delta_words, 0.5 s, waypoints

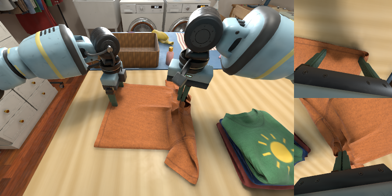R 117 297 271, 1 100 1, -94 0 34, 2. L -121 358 346, 0 100 0, 8 0 100, 100. Base. Camera 1172, 0 74 67, 100 0 0

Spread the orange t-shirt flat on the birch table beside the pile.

R right 30 up 36 near 9 ccw 10 close 2 L down 3 tipaway 0 B500500500
